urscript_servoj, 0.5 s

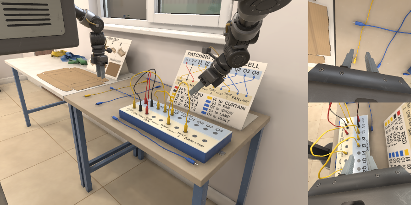R joints 83 28 -116 68 -35 37 42, 594 -162 917, -11 63 -77, 99 17 0, 34. L joints 80 43 -115 64 -57 7 -68, 562 462 848, 0 -2 -100, -4 -100 2, 34. Torso joints 832. Base. Camera -83 -600 1208, 66 64 -40, 70 -71 1
servoj([1.4450, 0.4937, -2.0313, 1.1781, -0.6045, 0.6544, 0.7315]) # right
rq_move(176) # right
servoj([1.3945, 0.7512, -2.0072, 1.1160, -1.0007, 0.1281, -1.1845]) # left
rq_move(175) # left
set_torso([0.832])
set_base([0.000, 0.000, 0.0000])

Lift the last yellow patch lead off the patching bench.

servoj([1.4450, 0.4935, -2.0317, 1.1757, -0.6054, 0.6569, 0.7308]) # right
rq_move(171) # right
servoj([1.3819, 0.7320, -2.0132, 1.0945, -0.9992, 0.1226, -1.1820]) # left
rq_move(168) # left
set_base([0.000, 0.000, -0.0003])
